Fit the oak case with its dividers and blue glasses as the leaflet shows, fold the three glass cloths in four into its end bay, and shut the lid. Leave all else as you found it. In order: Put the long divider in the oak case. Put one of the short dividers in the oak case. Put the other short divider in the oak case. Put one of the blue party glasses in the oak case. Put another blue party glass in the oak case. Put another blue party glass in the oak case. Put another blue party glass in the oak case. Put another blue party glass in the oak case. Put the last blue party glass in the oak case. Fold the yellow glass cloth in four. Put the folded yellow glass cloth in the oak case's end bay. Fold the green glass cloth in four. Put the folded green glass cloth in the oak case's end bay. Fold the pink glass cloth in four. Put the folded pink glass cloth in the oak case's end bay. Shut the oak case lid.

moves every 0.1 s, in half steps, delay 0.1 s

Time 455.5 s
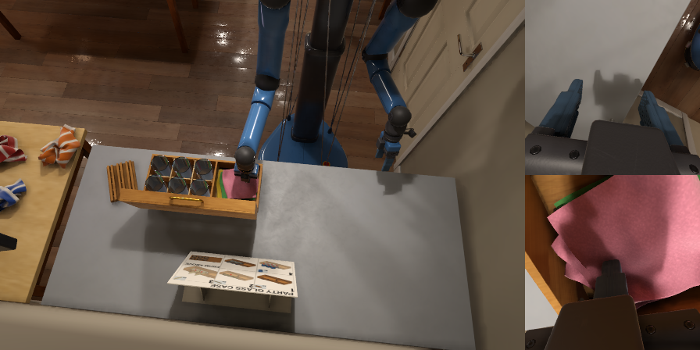C567 R483851392500600500401500517000e504779468 L621824400496593463492537593070e613777501

R497500494
R497502494
R497502494
R497502494
R497502494
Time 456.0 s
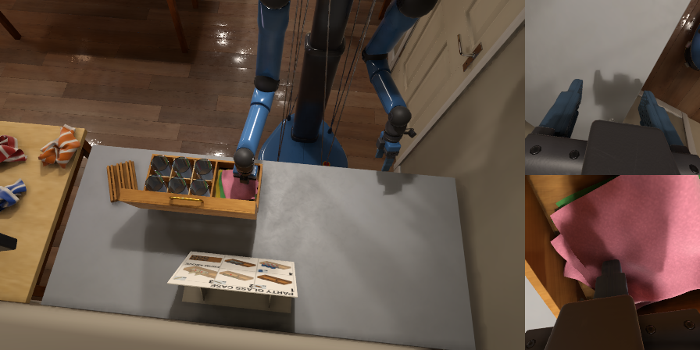C567 R482851391500600500401500517000e503778466 L621824400496593463492537593070e613777501

R495502493
R495502493
R497502494
R497502494
R496500491
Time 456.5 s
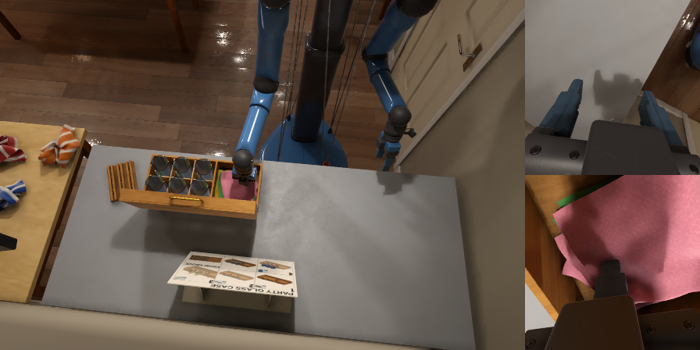C567 R481851389500600500401500517000e503778464 L621824400496593463492537593070e613777501

R496500491
R497502494
R497502496
hold
hold
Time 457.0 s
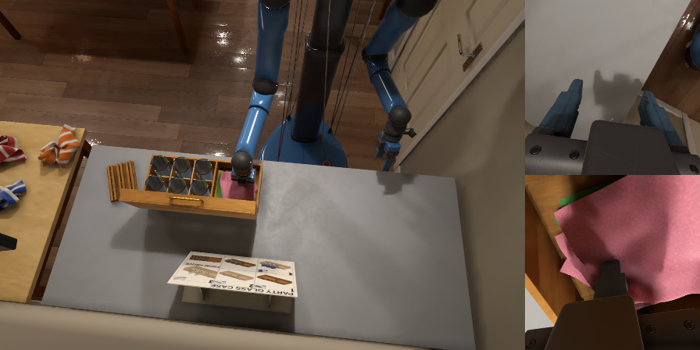C567 R480851388500600500401500517000e502777463 L621824400496593463492537593070e613777501

hold
R500498500
R500492500
R500488500
R501484503
R502482508
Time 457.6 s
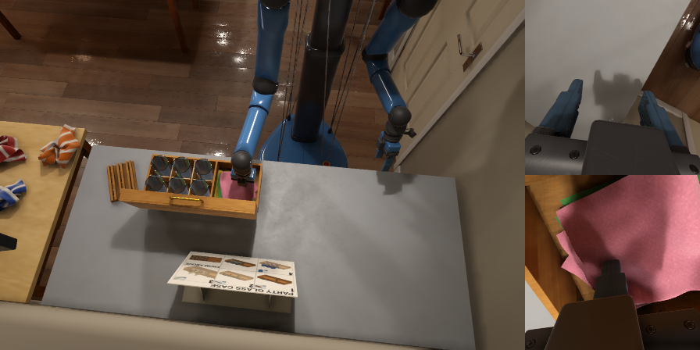C567 R480849388500600500401500517000e503778464 L621824399496593463492537593070e613777501

R502486517
R503490524 L500500500
R505492528
R504490530
R499484522
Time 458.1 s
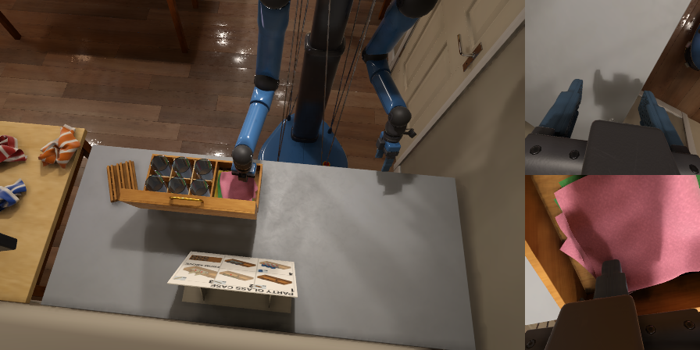C567 R481846393500600500401500517000e504779470 L621824399496593463492537593070e613777500

R497478514
R494472506
R491468504500500500500
R490466501
R492468502500500500510
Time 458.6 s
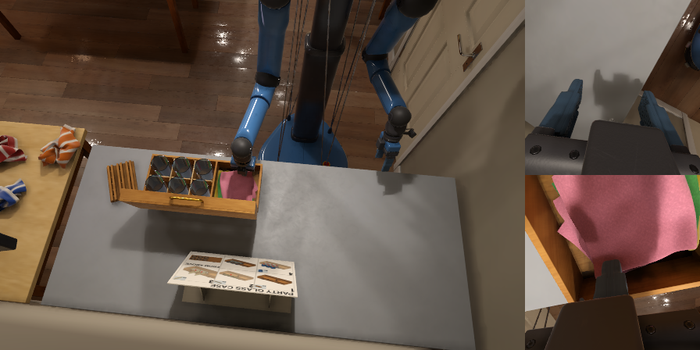C567 R480838396500600500401500517000e505779472 L621824399496593463492537593070e613777500

R487470502500498500506
R482474504500496500508
R476476503500496500500
R475478505500494500507
R475476505500494500500
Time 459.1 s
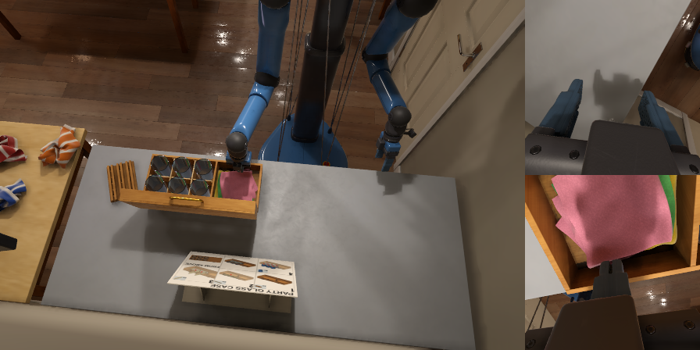C567 R475831397500600499401500514003e503779472 L621824399496593463492537593070e613777500

R475476505500494500503
R476478503500496500500
R478480504500496500500
R480482503502496501500
R483484502502496501503
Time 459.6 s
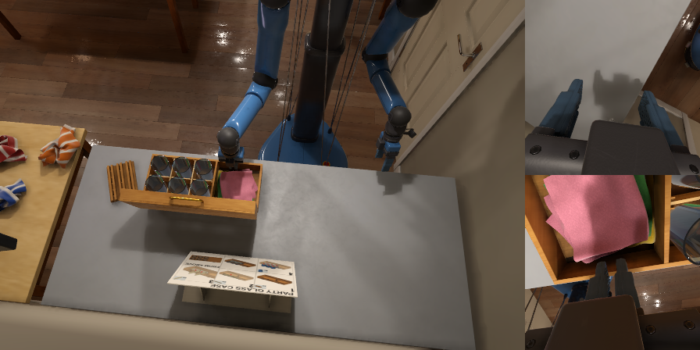C567 R469825398500600499400500509011e502779470 L621824399496593463492537593070e613777500

R486486501500496500500
R488490501
R493492501
hold
R497498501500498500500
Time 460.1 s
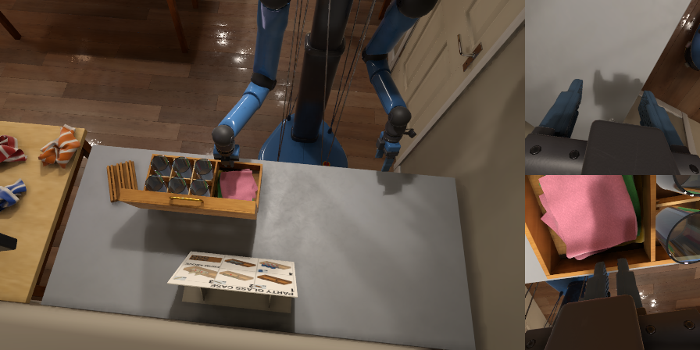C567 R465822399500600500400500507014e501779469 L621824399496593463492537593070e613777500

hold
hold
hold
R504502497
R507504492500502500503
R508508486
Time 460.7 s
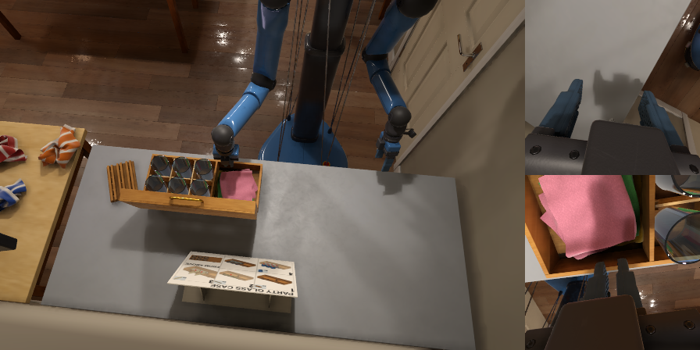C567 R466822398500600500400500506014e500778468 L621824399496593463492537593070e613777500

R511514479500504500505
R517520473500504500500
R522522467500504500507
R524524463500506500500
R523524462499506502500
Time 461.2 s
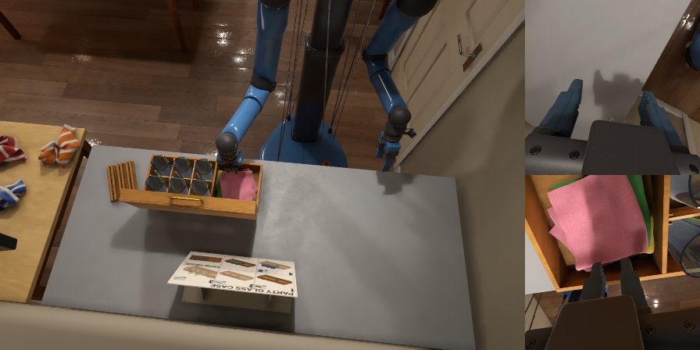C567 R469827392500600500400500510021e500778465 L621824399496593463492537593070e613777500

R523526462499506502500
R523524462500506500504
R523526465
R521526466498504499500
R518532471498504499500
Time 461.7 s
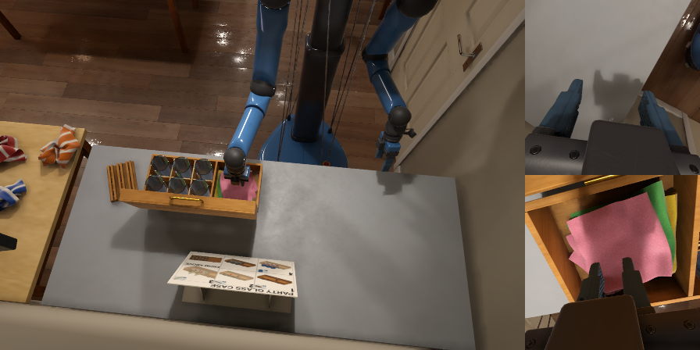C567 R476835381500600500401500515025e500775456 L621824399496593463492537593070e613777501

R513538480
R507542490500502500500
R505544496
R503540499
R501532498
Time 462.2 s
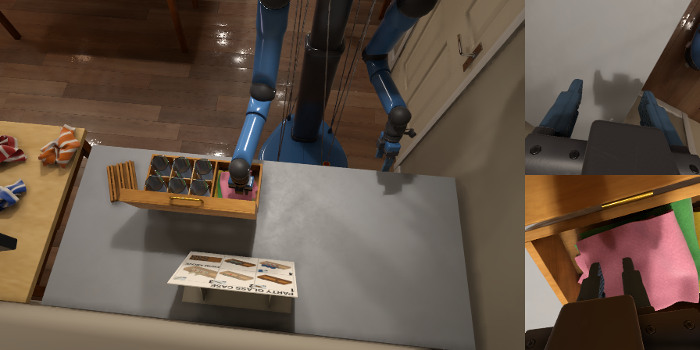C567 R479846377500600501402500517025e500774452 L621824399496593463492537593070e613777501

R501520498
R500512500
hold
hold
hold
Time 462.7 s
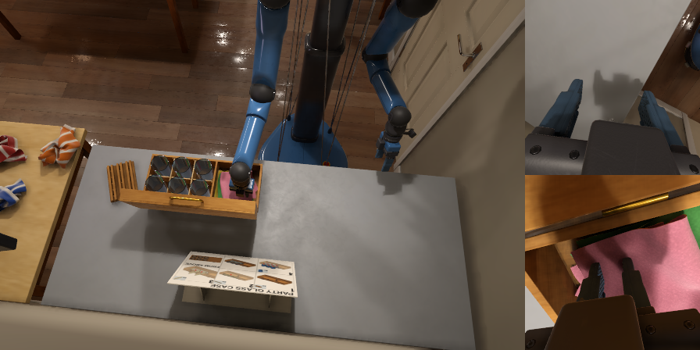C567 R479850376500600500402500517025e500773451 L621824399496593463492537593070e613777500

hold
R502500501
R501500503
R501500507
R501500510
R502500513
R503500515
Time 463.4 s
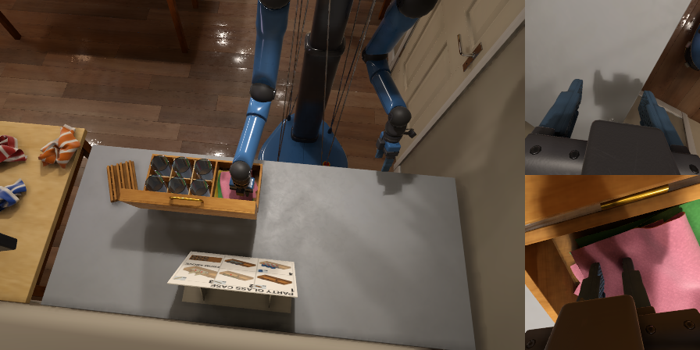C567 R479850378500600500402500517025e500774454 L621824399496593463492537593070e613777500

R501500514
R502500513
R502500513
R502500513
R502500513
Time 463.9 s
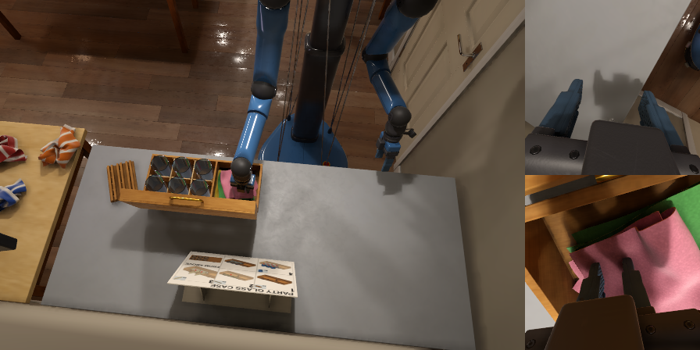C567 R480850382500600500401500517025e501776457 L621824399496593463492537593070e613777500

R502500513
hold
R500500504
hold
R501500503
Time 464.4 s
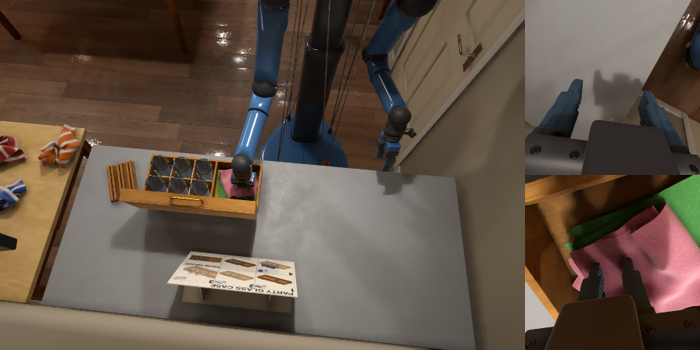C567 R480850384500600500402500517025e502776459 L621824399496593463492537593070e613777500

hold
hold
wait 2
R500502500
hold
R500504500
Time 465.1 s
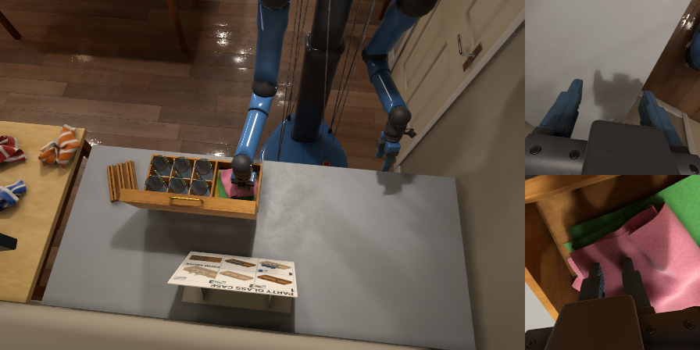C567 R480850384500600500402500517025e502776459 L621824399496593463492537593070e613777500

R500504500
hold
R500502500
R498504499
R497504496
R498502495
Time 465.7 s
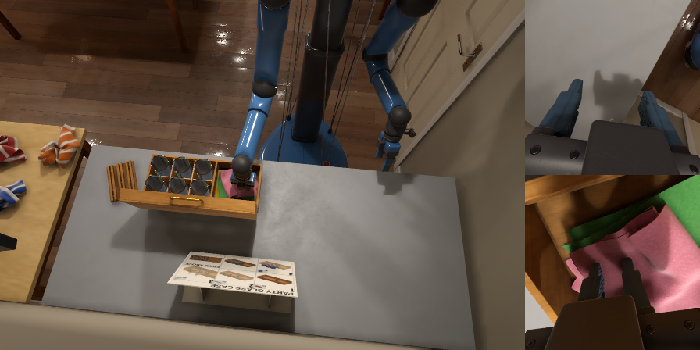C567 R480851383500600500402500517025e501776459 L621824399496593463492537593070e613777500

R497502494
R497504494
R495504493
R495502493
R497502494
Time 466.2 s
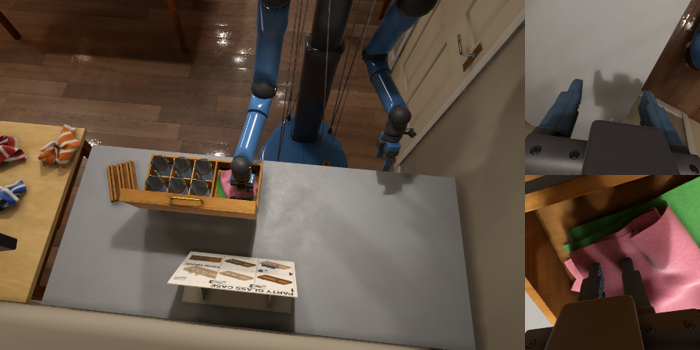C567 R479851382500600500402500517025e501775457 L621824400496593463492537593070e613777501

R498502492
R496502491
R495504493
R497504494
hold
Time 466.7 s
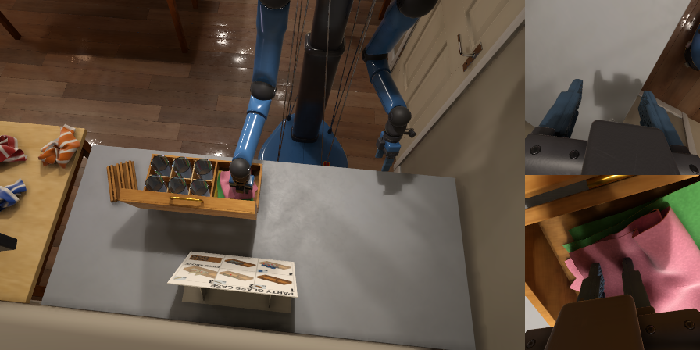C567 R478851380500600500402500517025e500775455 L621824400496593463492537593070e613777500

R499502497
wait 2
R498498499
R498492499
R500484500498498499500
R500474500
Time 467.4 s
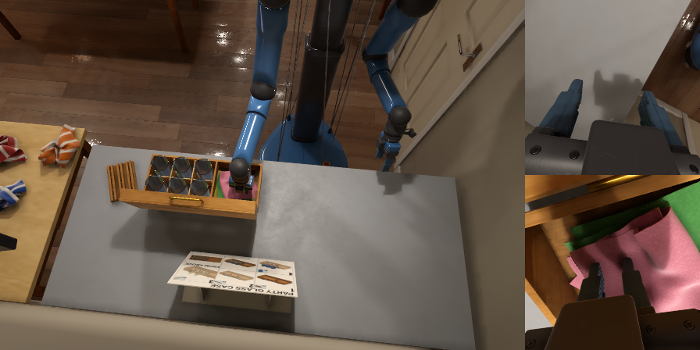C567 R478849380500600500401500517025e500775456 L621824399496593463492537593070e613777500

R497462505
R495456509
R492454514
R489454517
R485456519500498500500
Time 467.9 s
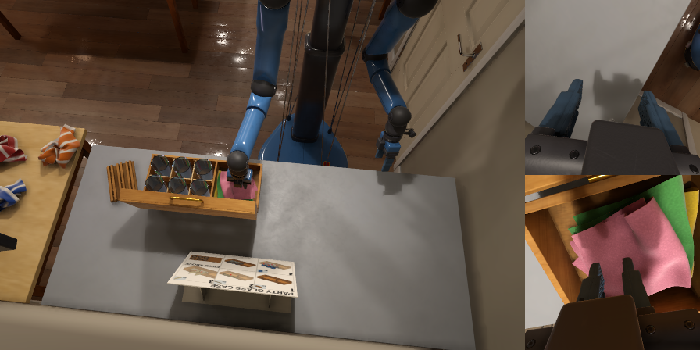C567 R477838383500600499401500517025e501776460 L621824399496593463492537593070e613777500

R483460523
R480464525500496500500
R475468530502494501500
R472472530502492501500
R470474530500490500500
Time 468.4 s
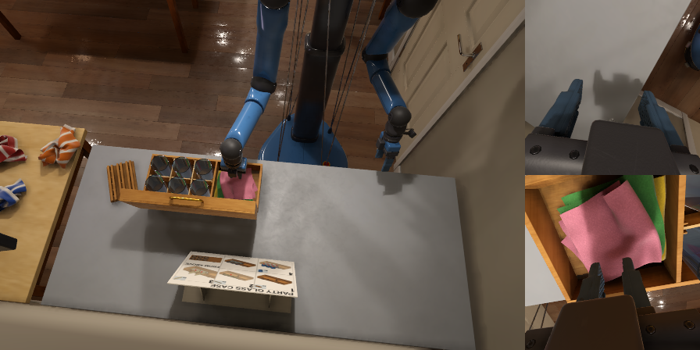C567 R471828390500600499401500512025e500778464 L621824399496593463492537593070e613777500

R472474530500490500500
R472476530500490500500
R475480525500492500500
R481484519502494501500
R486488513
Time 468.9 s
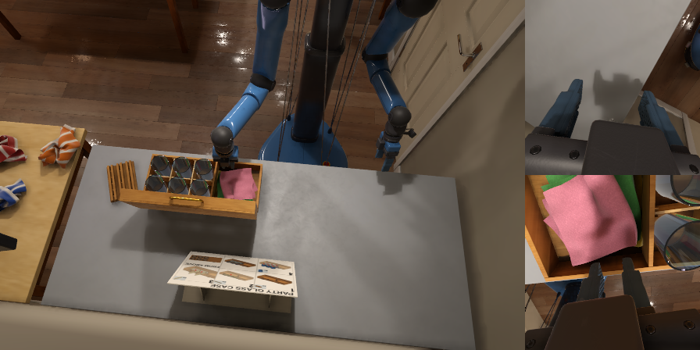C567 R464822398500600499400500503025e500778468 L621824399496593463492537593070e613777500

R493492510500498500500
hold
hold
hold
R498498499500502500500
hold
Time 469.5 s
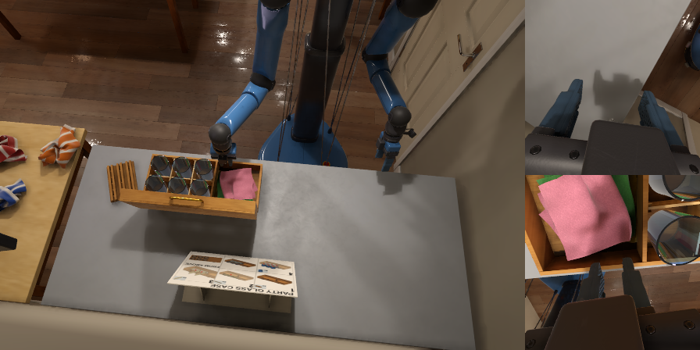C567 R463821399500600499400500503025e500778468 L621824399496593463492537593070e613777500

R498494499498504499500
R496492498496508500500
R494490499494512499500
R494486499492514498500
R492482498492516498500
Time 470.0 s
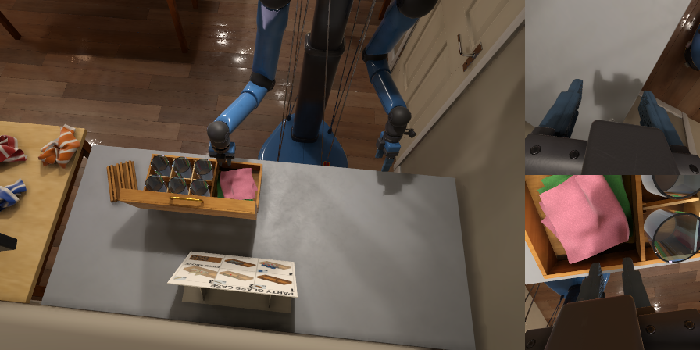C567 R461818398501600494401501511025e499779469 L621824399496593463492537593070e613777500

R490480497490520497500
R488478496488524496500
R488476496488524496500
R486474497486526497500
R486472497486528497500
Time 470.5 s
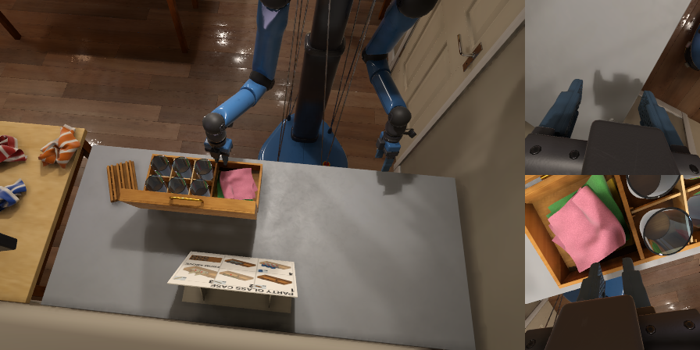C567 R458812397501599483406507532025e499779471 L621824399496593463492537593070e613777500

R486472497486530497500
R484472496486528497500
R484472496487528495500
R484470496487528495500
R484470491487528495500
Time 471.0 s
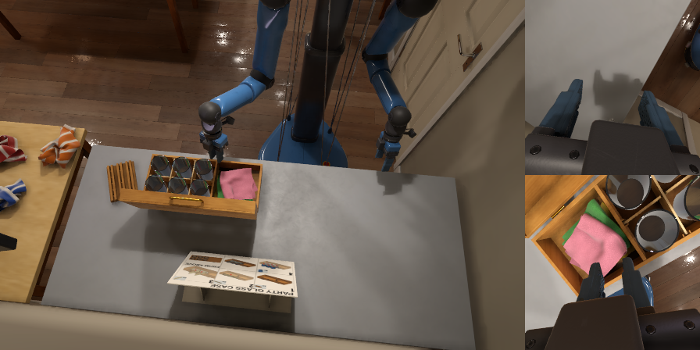C567 R454804396499595470418516555025e499779473 L621824399496593463492537593070e613777500

R483468486488530493500
R479462480487528491500
R479458475488528489500
R478458473491528488500
R478458470491528488500
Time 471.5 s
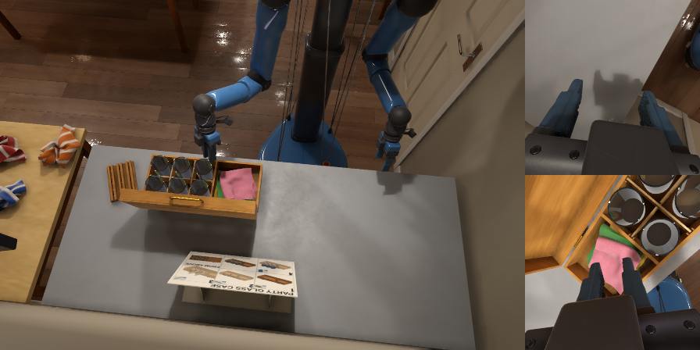C567 R449795392497592461436529571025e496778470 L621824399496593463492537593070e613777500

R478458470489528487500
R479456471489528487500
R478456473491528488500
R478456473491526488500
R478458470489526487500
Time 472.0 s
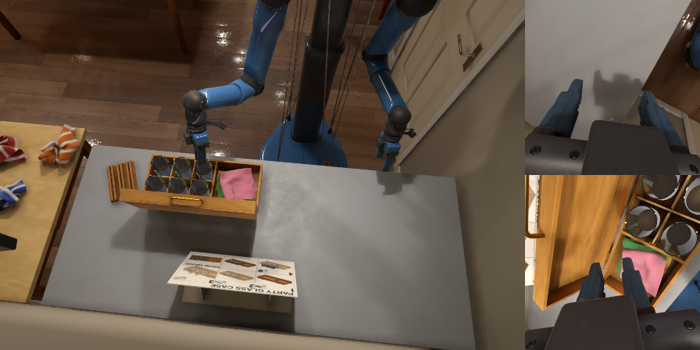C567 R442782383497588452463543582025e488775461 L621824399496593463492537593070e613777500

R477460467489528487500
R481470460491526486500
R483480452493524487500
R484492441492520489500
R487502436494518490500
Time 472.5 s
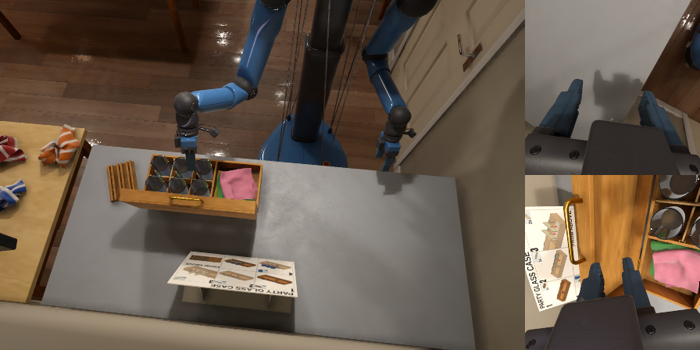C567 R437775371495584446489553584025e482770453 L621824399496593463492537593070e613777501

R489506440496516491500
R490504447495514493500
R492504455495510493500
R495504463497510494500
R494502469497508496500
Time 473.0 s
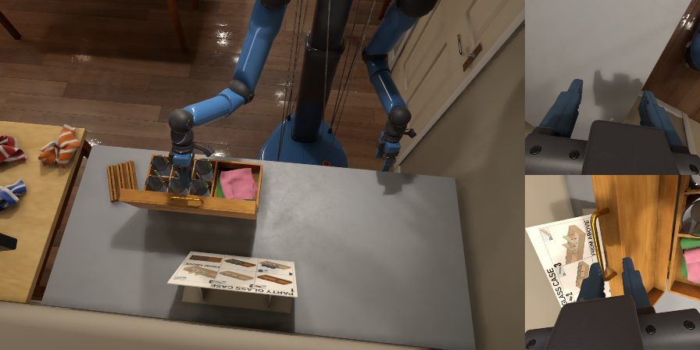C567 R434777356495583444504556582025e479766446 L621824399496593463492537593070e613777500

R496502478497506496500
R497500485
R499500490498502499500
hold
hold
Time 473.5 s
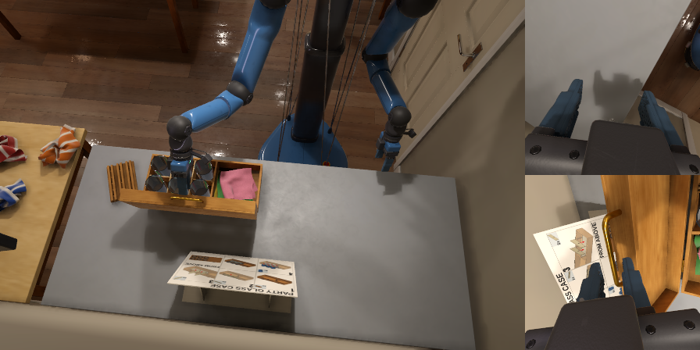C567 R433777352495582443508558581025e479764444 L621824399496593463492537593070e613777500

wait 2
R501504498
R501508494500500500497
R499514490
R499518486
R500522484
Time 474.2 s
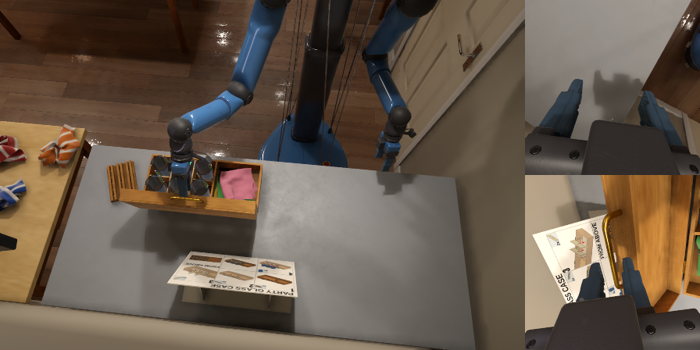C567 R433779351495582443508557581022e479764443 L621824399496593463492537593070e613777500

R499522486
R497520485
R499518486
R499514488
R499510493
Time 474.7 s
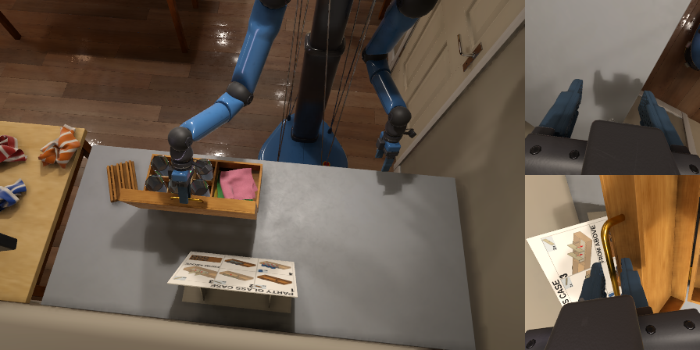C567 R433785347495582443508557581022e479763442 L621824399496593463492537593070e613777500

hold
hold
hold
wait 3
R501498498
hold
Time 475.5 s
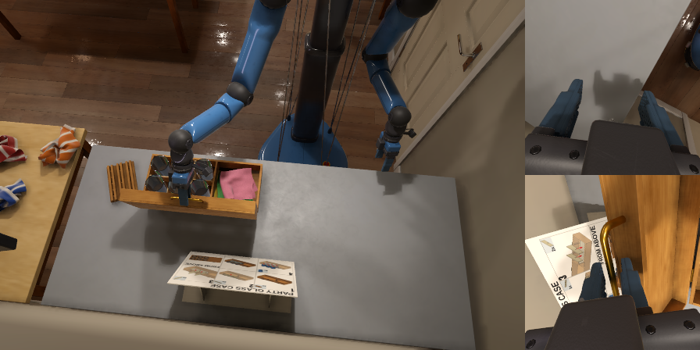C567 R433786346495582443508558581022e479763442 L621824399496593463492537593070e613777500

hold
hold
R501500503500500500497
hold
hold
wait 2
